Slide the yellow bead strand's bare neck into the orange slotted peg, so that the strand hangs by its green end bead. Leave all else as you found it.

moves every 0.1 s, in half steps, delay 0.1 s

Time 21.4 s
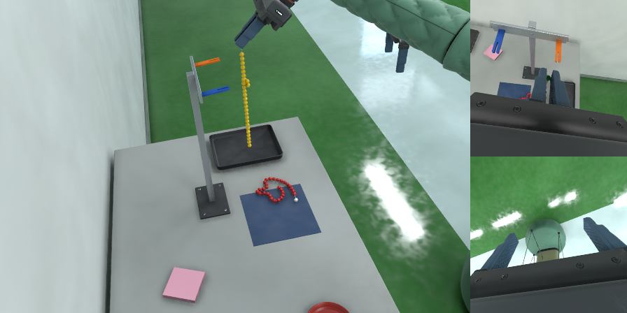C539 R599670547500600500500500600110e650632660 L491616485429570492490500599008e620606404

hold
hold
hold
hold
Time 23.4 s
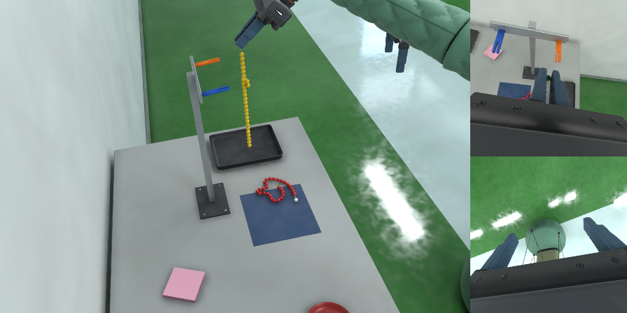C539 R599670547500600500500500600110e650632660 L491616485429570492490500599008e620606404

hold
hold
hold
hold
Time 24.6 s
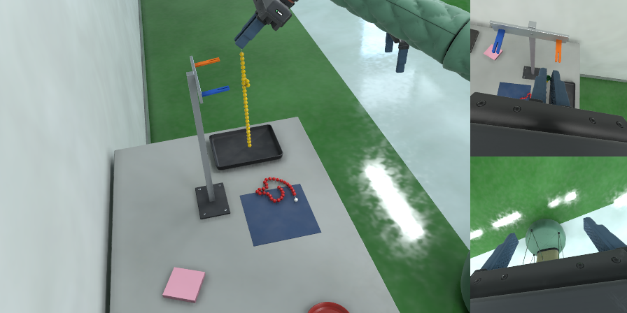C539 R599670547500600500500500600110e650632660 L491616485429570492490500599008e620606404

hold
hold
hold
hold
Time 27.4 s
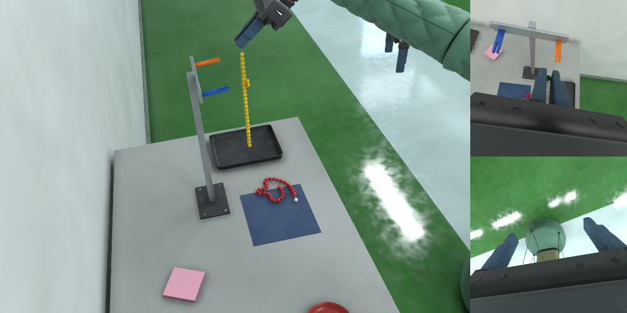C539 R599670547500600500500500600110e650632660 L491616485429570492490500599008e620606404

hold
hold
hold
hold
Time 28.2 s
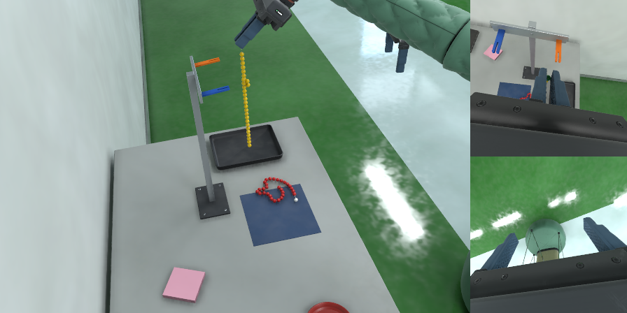C539 R599670547500600500500500600110e650632660 L491616485429570492490500599008e620606404

L494502502
L490506504
L486508504
L484508506
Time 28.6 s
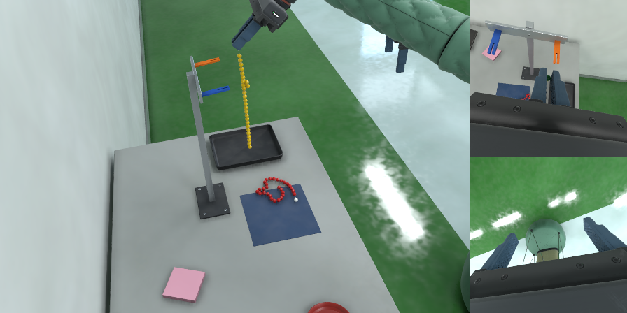C539 R599670547500600500500500600110e650632660 L489618486429570492490500599008e619607406

L484508508
L484510508
L484512506
L484510504
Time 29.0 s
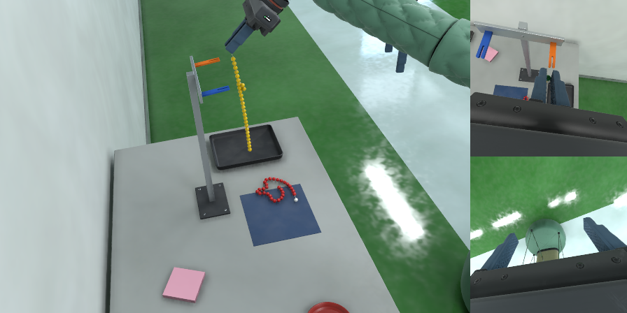C539 R599670547500600500500500600110e650632660 L485621488429571492490501599008e617609410

L484508504
L484506504e484514538
L486502500
L486498496
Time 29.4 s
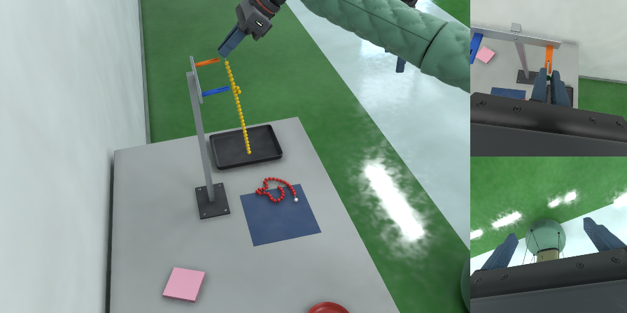C539 R599670547500600500500500600110e650632660 L480623489430571492490501599008e615611414

L486498494
L486500496
L484500496
L484500496
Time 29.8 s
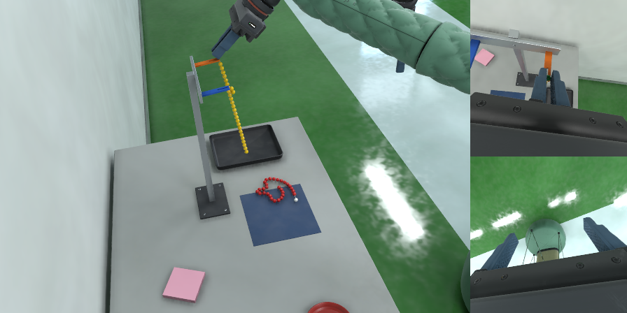C539 R599670547500600500500500600110e650632660 L477624489429570492490500599008e614612416

L486500494
L488500492
L490500494
L494500496
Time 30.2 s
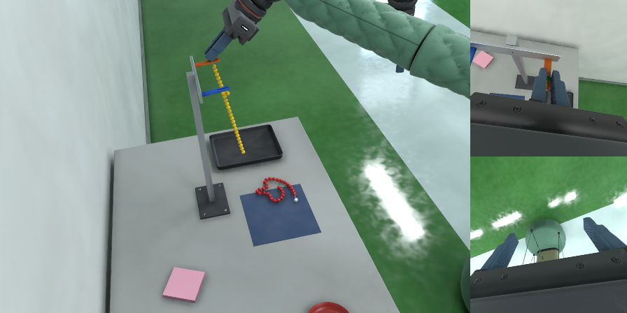C539 R599670547500600500500500600110e650632660 L473624488429570492490500599008e613614419

L498498498
L500498496
hold
hold
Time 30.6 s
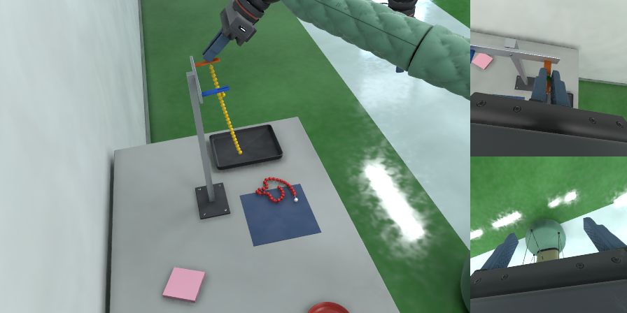C539 R599670547500600500500500600110e650632660 L472625488429570492490500599008e612614420

hold
hold
L502500496
hold
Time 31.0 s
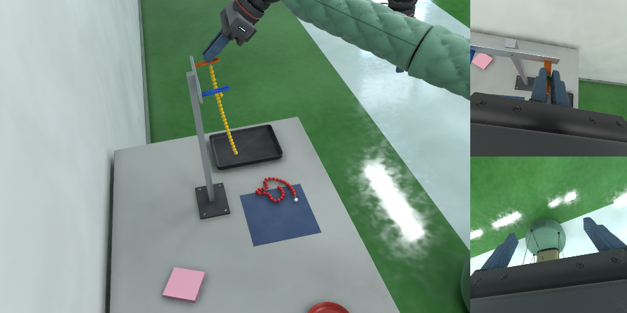C539 R599670547500600500500500600110e650632660 L472625488429570492490500599008e612615420

hold
hold
hold
hold
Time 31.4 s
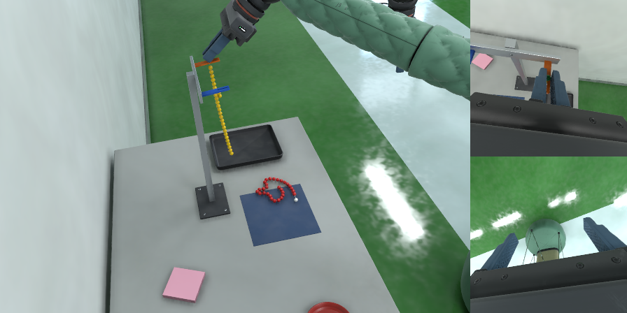C539 R599670547500600500500500600110e650632660 L472625488429570492490500599008e612615420

hold
hold
hold
hold
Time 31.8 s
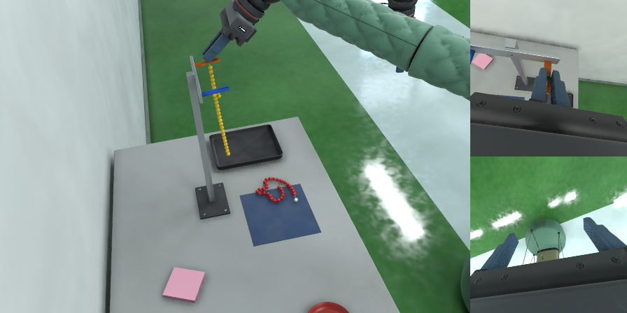C539 R599670547500600500500500600110e650632660 L472625488429570492490500599008e612615420

hold
hold
hold
hold
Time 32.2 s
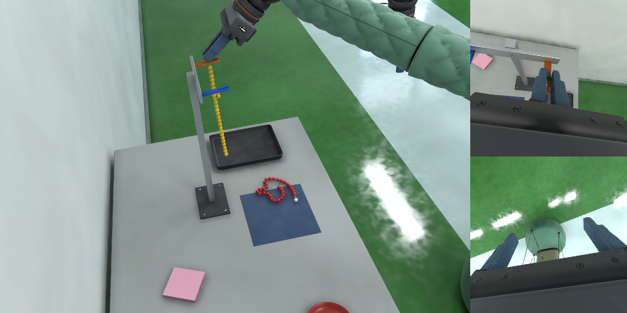C539 R599670547500600500500500600110e650632660 L472625488429570493490500599008e612615420

hold
hold
hold
hold
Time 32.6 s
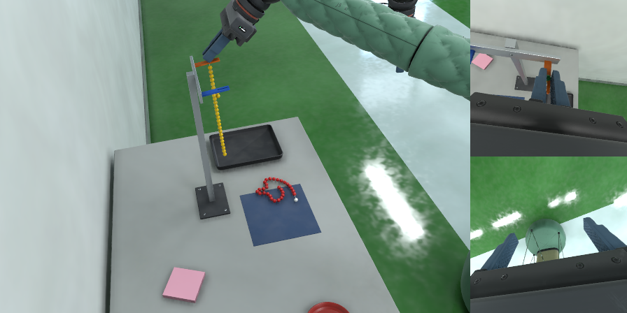C539 R599670547500600500500500600110e650632660 L472625488429570493490500599008e612615420

hold
hold
hold
hold
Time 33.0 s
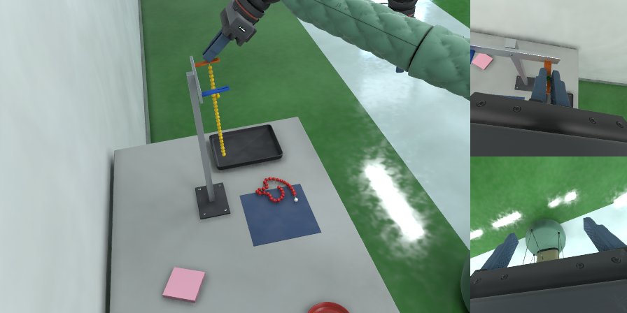C539 R599670547500600500500500600110e650632660 L472625488429570493490500599008e612615420

hold
hold
hold
hold
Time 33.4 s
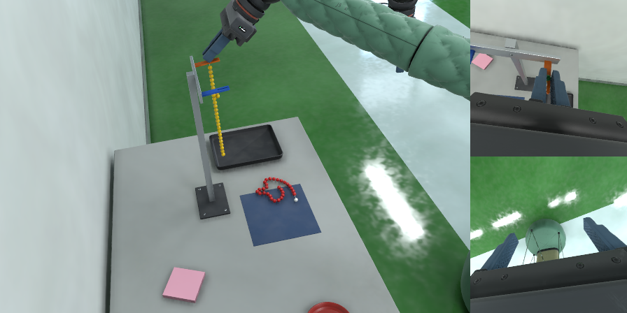C539 R599670547500600500500500600110e650632660 L472625488429570493490500599008e612615420

hold
hold
hold
hold
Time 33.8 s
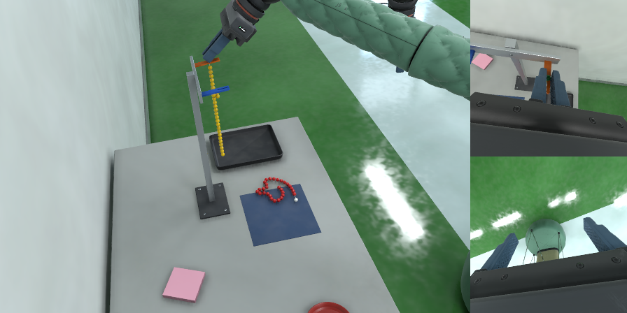C539 R599670547500600500500500600110e650632660 L472625488429570493490500599008e612615420

hold
hold
hold
hold
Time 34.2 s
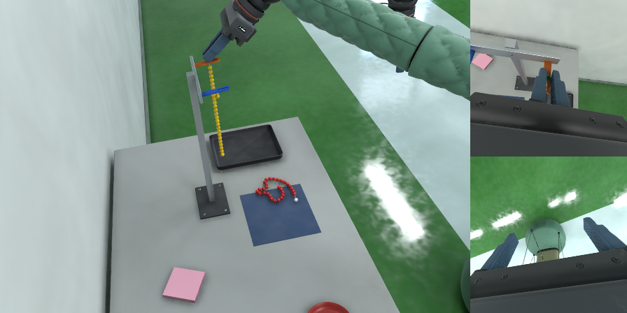C539 R599670547500600500500500600110e650632660 L472625488429570493490500599008e612615420

hold
hold
hold
hold
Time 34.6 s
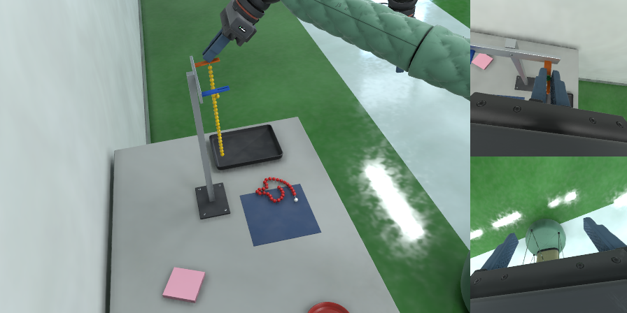C539 R599670547500600500500500600110e650632660 L472625488429570493490500599008e612615420

hold
hold
hold
hold
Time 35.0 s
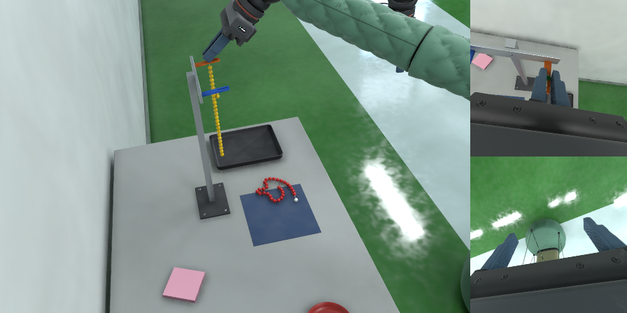C539 R599670547500600500500500600110e650632660 L472625488429570493490500599008e612615420

hold
hold
hold
hold
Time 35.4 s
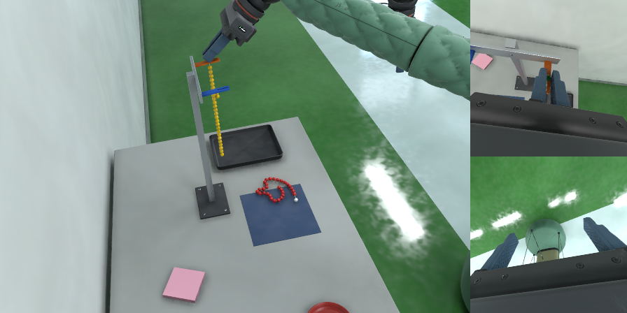C539 R599670547500600500500500600110e650632660 L472625488429570493490500599008e612615420

hold
hold
hold
hold
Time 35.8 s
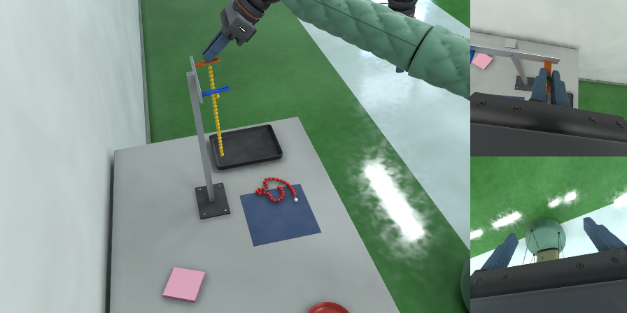C539 R599670547500600500500500600110e650632660 L472625488429570492490500599008e612615420

hold
hold
hold
hold
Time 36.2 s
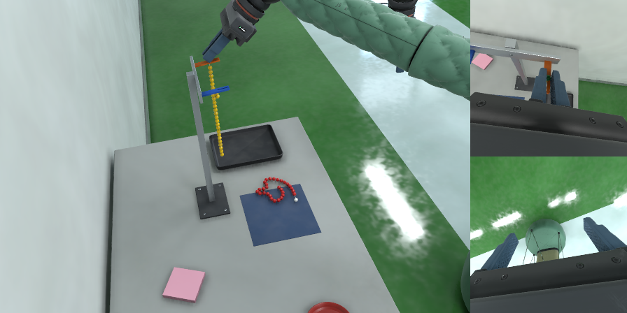C539 R599670547500600500500500600110e650632660 L472625488429570492490500599008e612615420

hold
hold
hold
hold
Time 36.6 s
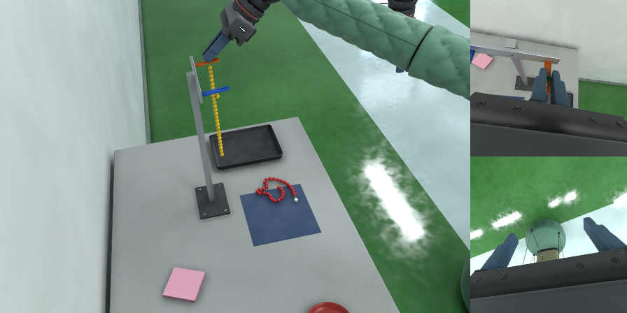C539 R599670547500600500500500600110e650632660 L472625488429570492490500599008e612615420

hold
hold
hold
hold
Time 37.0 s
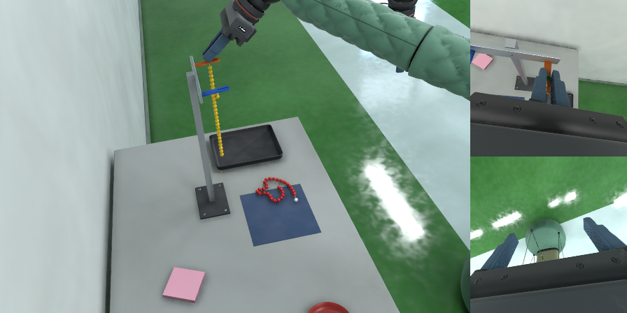C539 R599670547500600500500500600110e650632660 L472625488429570492490500599008e612615420

hold
hold
hold
hold
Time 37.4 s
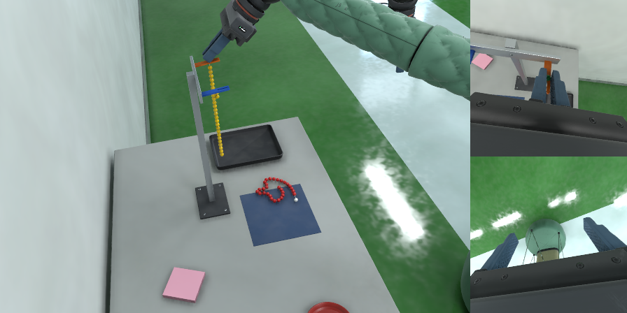C539 R599670547500600500500500600110e650632660 L472625488429570492490500599008e612615420

hold
hold
hold
hold
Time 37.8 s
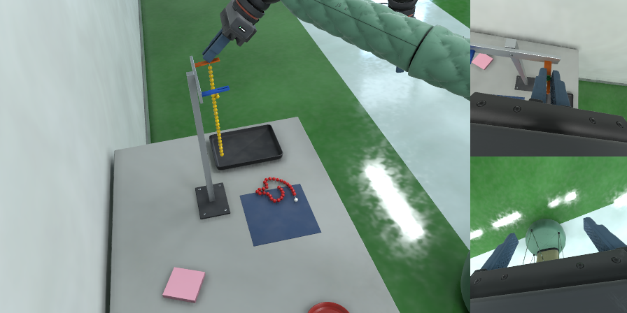C539 R599670547500600500500500600110e650632660 L472625488429570492490500599008e612615420

hold
hold
hold
hold
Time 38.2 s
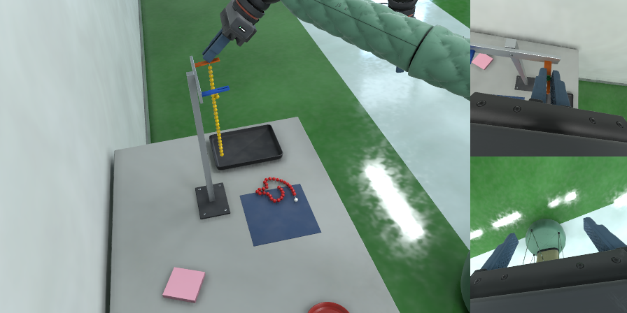C539 R599670547500600500500500600110e650632660 L472625488429570492490500599008e612615420

L504498498
hold
hold
hold
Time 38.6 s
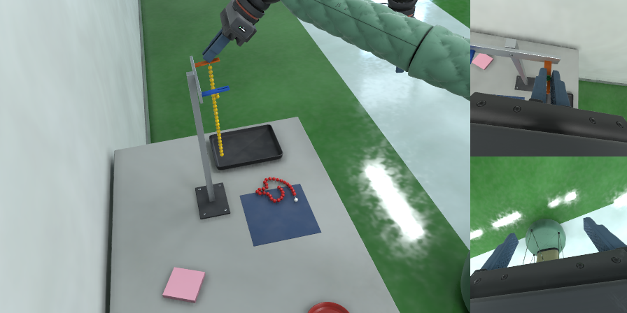C539 R599670547500600500500500600110e650632660 L472625488429570492490500599008e612615420

L504498496500500500529
hold
L514496498
L528494502500500502500
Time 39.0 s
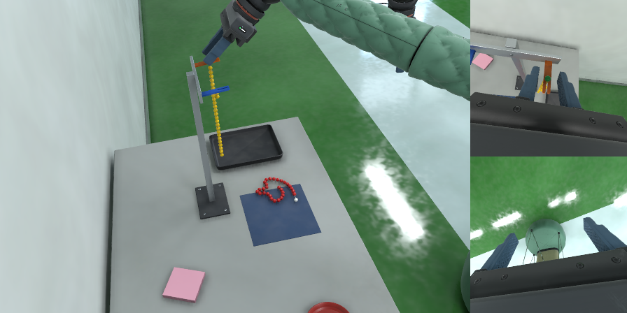C539 R599670547500600500500500600110e650632660 L472625488429570492490500599037e613615420

L548490506500500504500
L564490506500498506500
L572496508500498510500e514490458
L568514510500498514500e514494456
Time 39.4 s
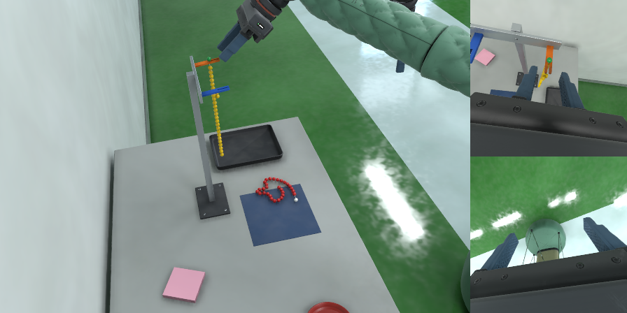C539 R599670547500600500500500600110e650632660 L483624489426567491489500599037e615612412

L542546506498496522500e504514464
L514582500496494530500e492534474
L492602496496494532500
L484600496496496532500
